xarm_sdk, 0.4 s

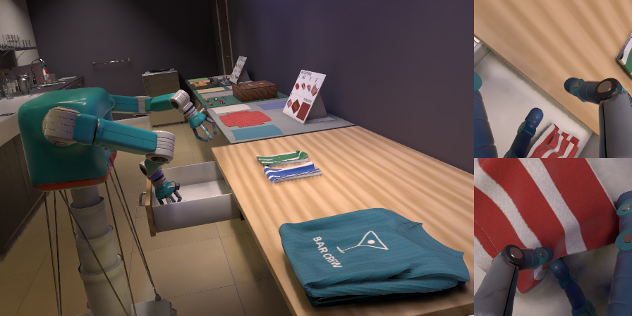R 323 75 671, 32 1 -95, -95 -1 -32, 0, tips 0 -9 121, 81 0 120, 0 5 119, -81 0 120. L 526 298 908, 53 -1 -85, 85 1 53, 36, tips 0 25 123, 96 0 109, 0 -24 123, -95 0 110. Base. Camera 369 -1601 1357, 13 95 -29, 98 -17 -11
right.set_servo_cartesian([322.6, 75.2, 671.4, -161.2, 0.7, -89.4])
right.set_gripper_position(1)
right.move_thumb(0.0, -9.0, 121.3)
right.move_index(80.7, 0.0, 119.6)
right.move_middle(0.0, 4.6, 118.5)
right.move_ring(-80.6, 0.0, 119.6)
left.set_servo_cartesian([525.9, 298.0, 907.8, 147.9, 0.6, 90.3])
left.set_gripper_position(239)
left.move_thumb(0.0, 24.6, 123.2)
left.move_index(96.3, 0.0, 108.5)
left.move_middle(0.0, -24.3, 123.2)
left.move_ring(-95.0, 0.0, 109.7)
base.move(0.0, 0.0, 0.0)

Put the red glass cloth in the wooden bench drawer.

right.set_servo_cartesian([322.6, 74.9, 671.3, -161.0, 0.7, -89.4])
right.set_gripper_position(208)
right.move_thumb(0.0, -21.5, 123.2)
right.move_index(92.7, 0.0, 111.6)
right.move_middle(0.0, 21.8, 123.5)
right.move_ring(-92.6, 0.0, 111.6)
left.set_servo_cartesian([525.9, 297.9, 907.6, 147.9, 0.6, 90.3])
left.move_index(95.9, 0.0, 109.0)
left.move_middle(0.0, -24.4, 123.1)
left.move_ring(-96.6, 0.0, 108.1)
